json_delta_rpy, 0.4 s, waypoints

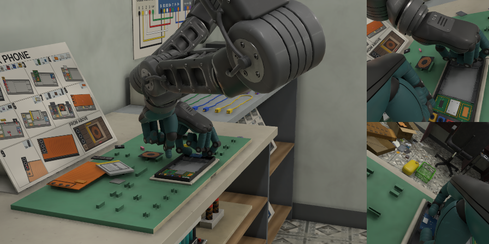R 118 -168 20, 0 -6 -100, -100 -3 0, 13, tips 17 27 106, 18 66 108, 6 45 64, -10 43 57. L 136 -39 65, -10 -10 -99, -70 72 0, 0, tips 21 -44 81, 17 -47 124, 6 -43 75, -10 -40 66. Base. Camera -336 1023 419, 37 -90 -24, -93 -38 -1

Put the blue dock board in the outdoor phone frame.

{"right": {"position": {"x": -1.0, "y": 0.2, "z": -3.2}, "rotation": {"roll": 0.2, "pitch": -0.4, "yaw": 0.0}, "grip": 0.00, "thumb": {"thumb_x": 0.0, "thumb_y": 2.2, "thumb_z": -1.5}, "index": {"index_x": 0.1, "index_y": -4.4, "index_z": -1.7}, "middle": {"middle_x": 0.0, "middle_y": -0.4, "middle_z": 0.3}, "ring": {"ring_x": -0.1, "ring_y": -0.8, "ring_z": 0.5}}, "left": {"position": {"x": -0.1, "y": 0.1, "z": 0.0}, "thumb": {"thumb_x": 0.0, "thumb_y": -0.1, "thumb_z": 0.0}, "index": {"index_x": -0.2, "index_y": -0.7, "index_z": 1.1}, "middle": {"middle_x": 0.0, "middle_y": 0.2, "middle_z": 0.7}, "ring": {"ring_x": 0.0, "ring_y": 0.0, "ring_z": -0.1}}, "base": {"forward": 0.0, "left": -0.1, "turn_left": 0.0}}
